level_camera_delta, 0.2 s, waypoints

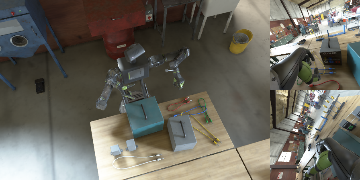R -105 1548 894, 99 -13 -5, 0 37 -93, 72, tips 15 -12 123, 15 106 124, 6 44 74, -10 40 66, -22 39 60. L 288 1704 1007, -12 91 -40, -60 26 76, 15, tips 17 -26 107, 17 -68 108, 6 -43 75, -10 -40 66, -21 -39 60. Base. Camera 2040, -5 86 51, 100 6 0

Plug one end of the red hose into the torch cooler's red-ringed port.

R500500501500500500499t500500500i500500500m500500501r500500500l500500500 L500500501500500500501t501500500i500500500m500500500r500499500l499500500 B494540497
